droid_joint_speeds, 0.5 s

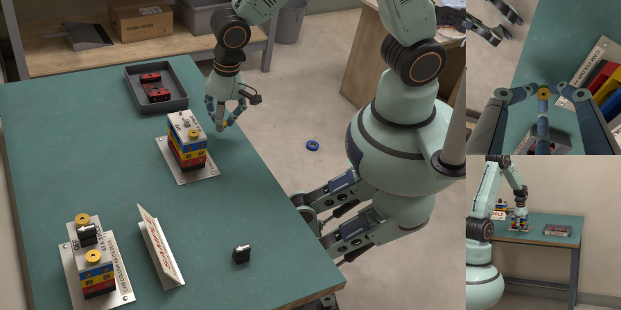R joints -11 17 110 -3 44 -3, 421 88 49, 0 0 -100, 96 28 0, 19, tips 0 -17 146, 15 9 147, -16 8 146. Torso joints 215. Camera 505 1014 796, -9 -73 -68, -100 5 9

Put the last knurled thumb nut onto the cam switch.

[-0.02, -0.16, -0.28, 0.00, 0.45, -0.71, 0.97, 0.000, 0.000, 0.000, 0.000, 0.000, 0.000, 0.000, 0.000, 0.000, 0.000]
